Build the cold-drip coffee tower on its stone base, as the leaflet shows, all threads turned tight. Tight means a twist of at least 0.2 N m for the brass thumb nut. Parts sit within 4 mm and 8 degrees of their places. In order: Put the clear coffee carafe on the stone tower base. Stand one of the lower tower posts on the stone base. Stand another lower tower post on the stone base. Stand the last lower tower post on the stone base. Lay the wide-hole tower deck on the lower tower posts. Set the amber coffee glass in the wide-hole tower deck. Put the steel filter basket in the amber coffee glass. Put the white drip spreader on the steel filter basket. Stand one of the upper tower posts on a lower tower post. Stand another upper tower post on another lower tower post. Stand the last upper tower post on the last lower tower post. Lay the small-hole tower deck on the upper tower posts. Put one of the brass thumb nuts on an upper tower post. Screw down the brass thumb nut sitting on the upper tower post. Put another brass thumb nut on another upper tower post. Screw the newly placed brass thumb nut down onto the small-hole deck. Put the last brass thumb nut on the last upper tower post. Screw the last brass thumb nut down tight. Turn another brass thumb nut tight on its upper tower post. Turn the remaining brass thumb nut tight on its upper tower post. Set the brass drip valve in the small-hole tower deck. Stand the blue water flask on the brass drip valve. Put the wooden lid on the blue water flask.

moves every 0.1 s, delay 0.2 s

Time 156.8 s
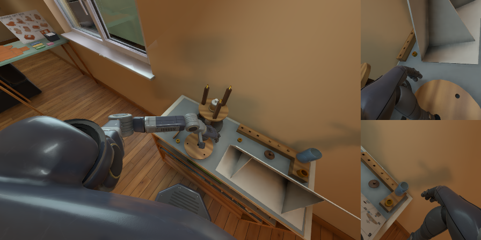C555 R669602261500600500539500592096t515488623i521606624m504606625r487607622l472604602e612598202 L543663329500600500401500483089t515505624i524402626m506402625r490460566l479461559e440603319 E523555

L499505499
L499505500
L499504500
L499504499
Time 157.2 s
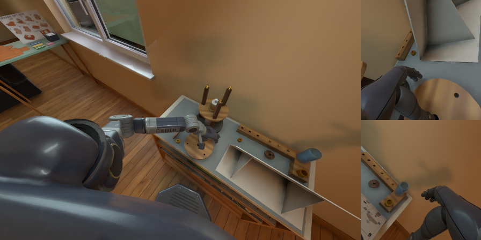C555 R669602261500600500539500592096t515488623i521606624m504606625r487607622l472604602e612598202 L543665329500600500401500483089t515505624i524402626m506402625r490460566l479461559e440604318 E523555

L499504499
L499504500
L499504500
L499503499
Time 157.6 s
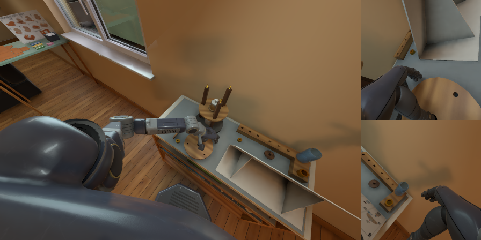C555 R669602261500600500539500592096t515488623i521606624m504606625r487607622l472604602e612598202 L543667329500600500401500483089t515505624i524402626m506402625r490460566l479461559e440604318 E523555

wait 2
Lt500498500i500501500m500502500
Lt500495500i500505500m500506500
hold
Lt500501500i500504500m500505500
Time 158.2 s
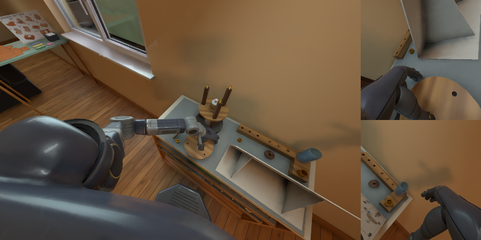C555 R669602261500600500539500592096t515488623i521606624m504606625r487607622l472604602e612598202 L543668329500600500401500483087t515504624i524402626m506403625r490460566l479461559e440605317 E523555

Lt500502500i500504500m500505500
Li500504500m500505500
Li500504500m500505500
Li500504500m500500501
Li500504500m500499500
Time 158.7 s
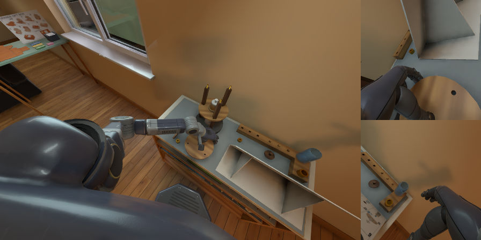C555 R669602261500600500539500592096t515488623i521606624m504606625r487607622l472604602e612598202 L543668329500600500401500483079t515504624i524410626m506410625r490460566l479461559e440605317 E523555

Li500499500
Lt500491501i500503500m500505499r500500499
Lt501479501i499509500m500511499r500500497l500500497
Lt501468500i499515499m500515498
L499490500r500500497
L499477500t501469499i499516499m500516498r500500497l501499498
L499464499l501499498e497486511
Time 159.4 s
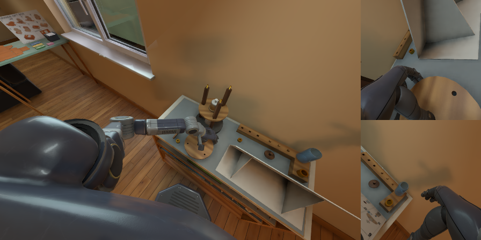C555 R669602261500600500539500592096t515488623i521606624m504606625r487607622l472604602e612598202 L543668329499600500401499483073t515501625i524413625m506412625r490460563l479460557e440604317 E523555

L499453499r500500497l501499498e497482514
L499448500r500500497l500500498e499481515
L499448499e501479516
L499448499r500499497l500500498e503478516
